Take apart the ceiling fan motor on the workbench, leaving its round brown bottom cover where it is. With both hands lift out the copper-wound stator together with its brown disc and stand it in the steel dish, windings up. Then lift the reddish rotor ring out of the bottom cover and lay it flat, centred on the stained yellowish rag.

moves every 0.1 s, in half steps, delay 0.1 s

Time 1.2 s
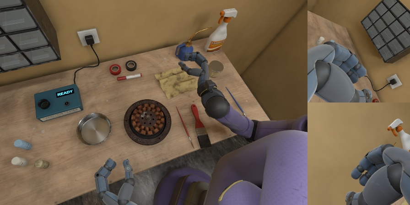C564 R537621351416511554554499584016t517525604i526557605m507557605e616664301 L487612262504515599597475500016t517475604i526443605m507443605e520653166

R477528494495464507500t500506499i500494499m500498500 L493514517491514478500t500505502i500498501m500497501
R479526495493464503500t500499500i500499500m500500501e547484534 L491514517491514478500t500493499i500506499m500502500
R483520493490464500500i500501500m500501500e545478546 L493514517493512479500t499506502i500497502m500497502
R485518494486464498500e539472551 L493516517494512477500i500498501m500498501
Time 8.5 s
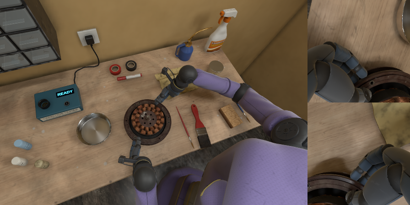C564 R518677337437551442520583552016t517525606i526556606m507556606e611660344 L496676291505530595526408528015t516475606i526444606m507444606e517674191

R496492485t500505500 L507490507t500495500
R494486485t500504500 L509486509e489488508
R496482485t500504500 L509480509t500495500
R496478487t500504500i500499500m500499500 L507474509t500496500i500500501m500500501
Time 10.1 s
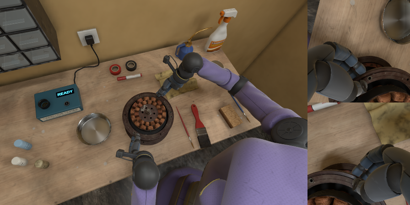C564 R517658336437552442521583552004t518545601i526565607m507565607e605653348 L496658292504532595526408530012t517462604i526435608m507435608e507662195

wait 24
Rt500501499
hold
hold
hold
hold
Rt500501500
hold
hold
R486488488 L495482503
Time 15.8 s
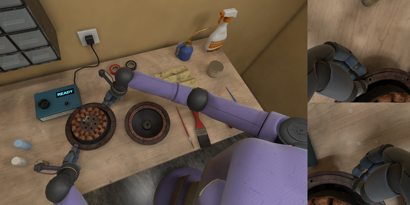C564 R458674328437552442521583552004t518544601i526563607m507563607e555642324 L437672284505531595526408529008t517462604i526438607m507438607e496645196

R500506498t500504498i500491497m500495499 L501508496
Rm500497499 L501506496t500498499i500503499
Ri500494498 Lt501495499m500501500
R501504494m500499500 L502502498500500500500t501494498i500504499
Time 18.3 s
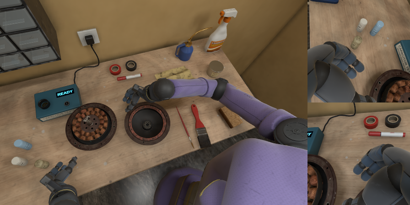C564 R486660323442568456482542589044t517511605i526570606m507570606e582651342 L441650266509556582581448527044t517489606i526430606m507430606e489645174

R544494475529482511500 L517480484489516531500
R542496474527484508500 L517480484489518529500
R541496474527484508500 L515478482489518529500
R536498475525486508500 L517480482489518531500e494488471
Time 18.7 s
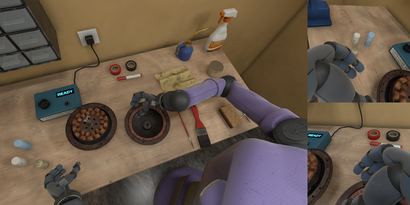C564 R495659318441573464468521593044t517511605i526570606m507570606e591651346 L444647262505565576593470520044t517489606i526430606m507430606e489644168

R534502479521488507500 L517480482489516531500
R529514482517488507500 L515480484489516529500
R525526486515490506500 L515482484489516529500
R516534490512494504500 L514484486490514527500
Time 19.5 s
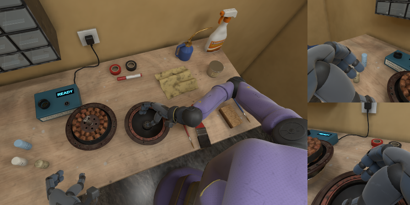C564 R505668313440575472456498590044t517511605i526570606m507570606e602654347 L449641256492575565599511499044t517489606i526430606m507430606e488641157

L507490491496508514500
L505492493496506510500
R502496498 L507494495497504508500
L505496497
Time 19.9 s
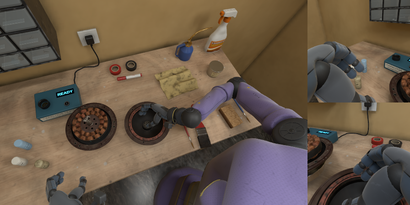C564 R505670313440575472456498590044t517511605i526570606m507570606e602654347 L450639254488577563598521493044t517489606i526430606m507430606e488640154

hold
hold
Rt500497500i500502500m500502500
Rt500486500i500513499m500513499
Rt499473496i500529494m500527495
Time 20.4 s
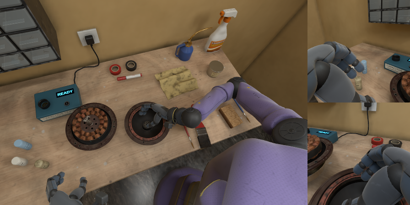C564 R505670313440575472456498590047t517509605i526571606m507571606e602654347 L451639254488577562597522492044t517489606i526430606m507430606e488640154

Rt500466488i500536488m500535489
Rt501472486i500528488m500529487
Rt499484489i500517491
Rt501494494i500507495m500507495
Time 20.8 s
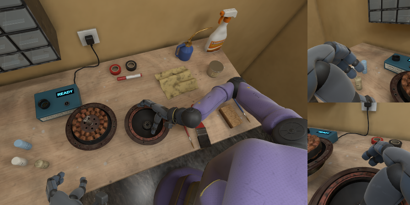C564 R505670313440575472456498590083t517473595i526608595m507608595e602654347 L451639254488577562597522492044t517489606i526430606m507430606e488640154

Rt501498497
Rt501499498
R502500498t500505505i500489509m500489509
R502508500t500511509
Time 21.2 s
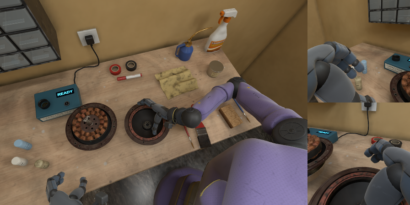C564 R505670313440575472456498590083t517470591i526612592m507612592e602654347 L451639254488577562597522492044t517489606i526430606m507430606e488640154

R502516500i500489508m500489508
R504522499t500507505
R504524499t500503501i500495501m500497500
R502524498t500495496i500499501m500499501
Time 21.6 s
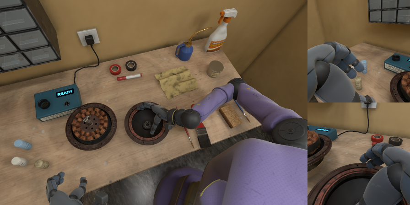C564 R505674313440575472456498590083t517481600i526600602m507600602e603655346 L451639254488577562597522492044t517489606i526430606m507430606e488640154

R502524498t500499499
R502522498t500501501
R502520498
R502516498t500505502i500496501m500498500
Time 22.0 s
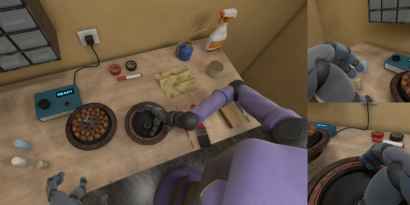C564 R505680313440575472456498590083t517480600i526599603m507599603e605657345 L451639254488577562597522492044t517489606i526430606m507430606e488640154

R500512498t500513505i500488503m500493502
R500510500t499500500i500501500m500501500
R502508500t500497499
R502506498
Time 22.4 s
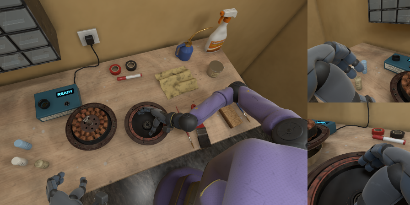C564 R505683313440575472456498590083t517486602i526596604m507596604e606659344 L451639254488577562597522492044t517489606i526430606m507430606e488640154

R502502498i500502499m500502499
hold
hold
R504498501t500493496i500511492m500511492
R504496501t499487490i500513490m500512491
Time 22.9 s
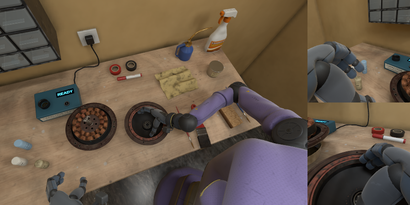C564 R505684313440575472456498590083t517482601i526599602m507599602e606659344 L451639254488577562597522492044t517489606i526430606m507430606e488640154

Ri500511491m500511491
R502496498t500491492
Rt501490491m500508495
Rt502489489m500509494
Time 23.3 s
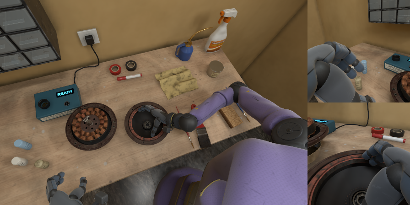C564 R505684313440575472456498590083t515478597i526607596m507607596e606659344 L451639254488577562597522492044t517489606i526430606m507430606e488640154

Rt503487488m500510494
Rt503486487m500511493
Rt504485486m500512492
Rt505484485m500513491
Rt505483484m500515490
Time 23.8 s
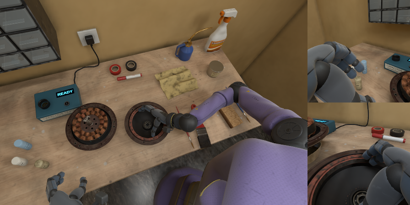C564 R505684313440575472456498590083t515477595i526607595m507607595e606659344 L451639254488577562597522492044t517489606i526430606m507430606e488640154

R500490498t506482483m500516489
R499484496500498500500t507481482m500518489e489492506
R497474495t507480481m500519488e487490506
R499470496t508479479m500520486e487490504
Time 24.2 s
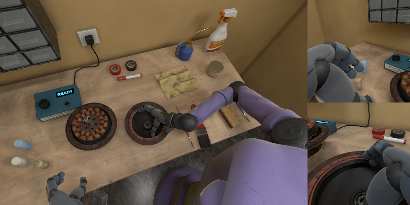C564 R505683313440575472455498589083t516476594i526606595m507606595e606659345 L451639254488577562597522492044t517489606i526430606m507430606e488640154

R499460496t508478478m500521485
R500456498t509478477m500522484
R502446498t509477476m500524483
R504442499t509476474m500525481
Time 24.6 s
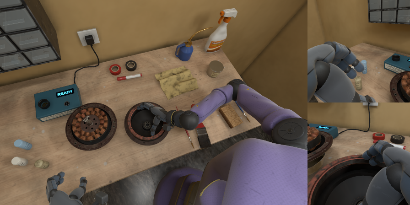C564 R504675313440575472455498589083t516476595i526606595m507606595e603656346 L451639254488577562597522492044t517489606i526430606m507430606e488640154

R502446498t508475473m500526480
R502454500t507475472m500527479
R502470498t506474471m500528477
Rm500529476
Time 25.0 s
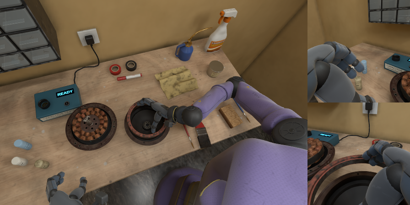C564 R504666313440575472455498589083t516476595i526606596m507606596e601653347 L451639254488577562597522492044t517489606i526430606m507430606e488640154

Rt506474470m500530474
Rm500531473
R504494501t506474469m500531472
R510496512500502500500t506474469m500531471
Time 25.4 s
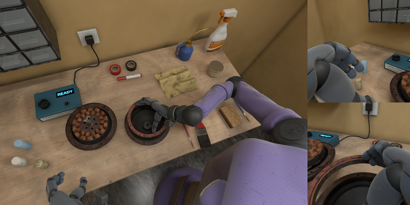C564 R504665313440575472455498589083t512476594i526606596m507606596e601653347 L451639254488577562597522492044t517489606i526430606m507430606e488640154

R517498523500504500500t506474468m500532470e520484513
R525500534500506500500m500532469
R530502543502506500500m500532469
R536502554500508500500t513473469
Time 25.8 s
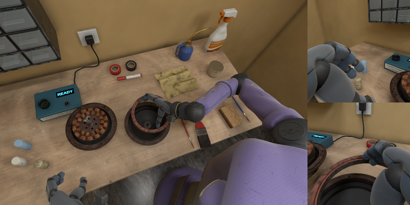C564 R508666319439575474458498591083t503476593i526606595m507606595e605651349 L451639254488577562597522492044t517489606i526430606m507430606e488640154

R542504565500508500500t513473469
R549506575500510500500
R552508579500512500500t513473468
R552508581502512500500t513473468
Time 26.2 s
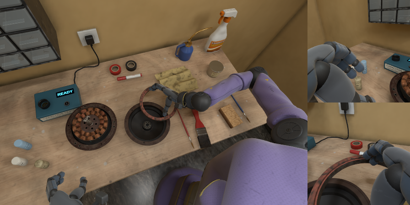C564 R517669334437574478464498593083t503477594i526607595m507607595e619643353 L451639254488577562597522492044t517489606i526430606m507430606e487640154

R554508581502510498500t513473468
R554506583500510498500t513473468
R554506581500512500500t513473468
R554506581500512500500t513473468
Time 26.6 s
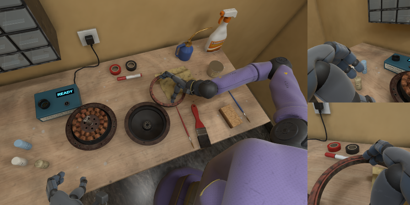C564 R527672352436575483472498596083t504477594i526607595m507607595e634629355 L451639254488577562597522492044t517489606i526430606m507430606e488640154

R552508579500512500500t513473468
R549508575502512500500t513473468
R544512566502510498500t513473468
R538522555500508498500t513473468
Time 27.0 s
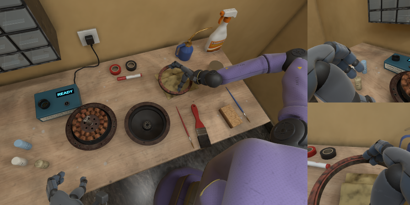C564 R537675370434574488480498598083t504477594i526607595m507607595e640615354 L451639254488577562597522492044t517489606i526430606m507430606e488640154

R530534541500506500500t513473468
R519542523t513473468
R511542510t513473468
R506534501502502498500t513473468
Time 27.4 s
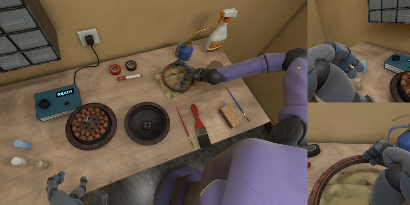C564 R542684378434575489483499598083t504477594i526607595m507607595e641615354 L451639254488577562597522492044t517489606i526430606m507430606e487640154

R504526499t513473468
R505520497t513473468
R503512496t513473468
R502502498t513473468
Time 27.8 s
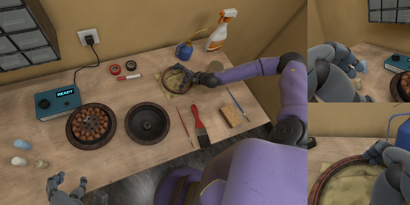C564 R543691378434575491484498599083t504477594i526607595m507607595e640620354 L451639254488577562597522492044t517489606i526430606m507430606e487640154

Rt513473469
hold
hold
Rt514481487i500499504m500515493
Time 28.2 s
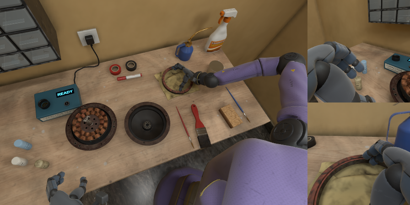C564 R543691378435575490484499599083t504477594i526607595m507607595e640621354 L451639254488577562597522492044t517489606i526430606m507430606e487640154

Rt513495500i500494506m500499504
Rt511498502i500499503m500500502
Rt505500501i500496503m500497503
Rt502503502m500497502
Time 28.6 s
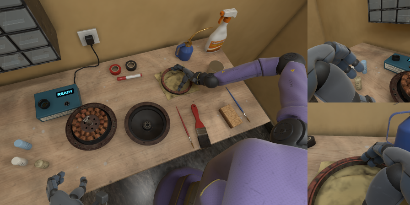C564 R543691378435575491484498599083t515474595i526604599m507604599e640621354 L451639254488577562597522492044t517489606i526430606m507430606e487640154

R501496496500500500500t501504502i500497502
Rt500504503
Rt500505503i500496502m500498501
Rt501515506i500487503m500493502
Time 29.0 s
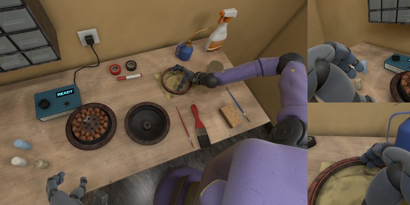C564 R543691378435575490484498599083t516479598i526601601m507601601e640621354 L451639254488577562597522492044t517489606i526430606m507430606e487640154

Rt500501500i500501500m500501500
Rt500497499i500503499m500503499
R502496498
R502492498
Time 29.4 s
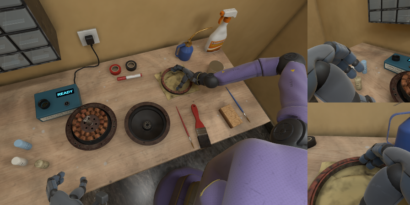C564 R543691378435575491484498599083t517482600i526599602m507599602e640621354 L451639254488577562597522492044t517489606i526430606m507430606e487640154

R502488498
R502484498
R503478496
R503474496
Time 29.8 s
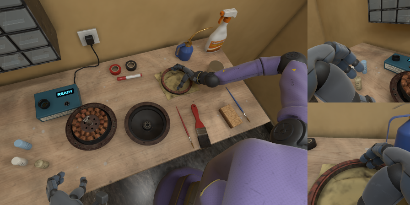C564 R543689378435575491484498599083t517480600i526600601m507600601e640620354 L451639254488577562597522492044t517489606i526430606m507430606e487640154

R501482496
hold
R502496498
R502496498
hold
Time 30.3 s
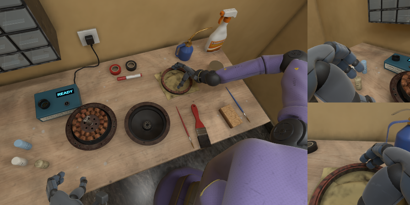C564 R543686378435575491484498599083t517480600i526600601m507600601e640617354 L451639254488577562597522492044t517489606i526430606m507430606e487640154

hold
R503474496
R507452493
R517436480
R528432466498498500500e523434485
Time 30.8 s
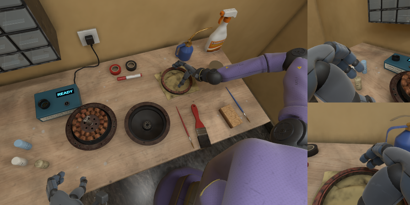C564 R543682378435575491484498599083t517480600i526600601m507600601e641613353 L451639254488577562597522492044t517489606i526430606m507430606e487640154

R535432457
R540434454498498498500
R537442455
R535448459498498500500
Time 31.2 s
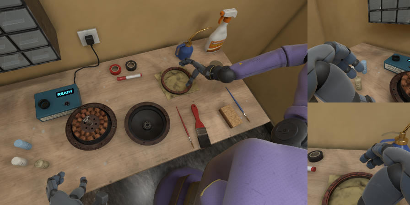C564 R550668370436576489482499598083t517480600i526600601m507600601e647597349 L451639254487577562597522492044t517489606i526430606m507430606e488640154

R530456466498498500500
R525464471e522470473
R518472476e520482479
R513478484498500500500e511484483
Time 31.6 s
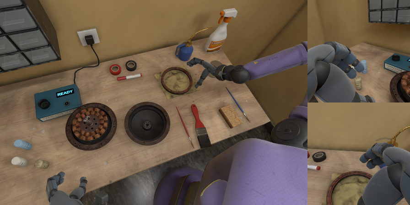C564 R556658363436576488481500598083t517480600i526600601m507600601e653586342 L451639254488577562597522492044t517489606i526430606m507430606e488640154

R507488491
R503494494
L502496498
hold
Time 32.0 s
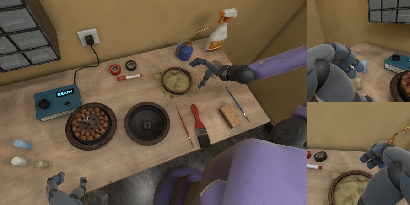C564 R558656361437576487481501598083t517480600i526600601m507600601e654583339 L451639254488577562597522492044t517489606i526430606m507430606e487640154

hold
hold
hold
hold
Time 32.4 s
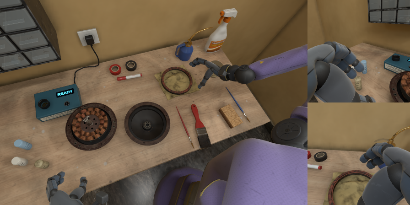C564 R558656361437576487481501598083t517480600i526600601m507600601e654583339 L451639254488577562597522492044t517489606i526430606m507430606e487640154

hold
hold
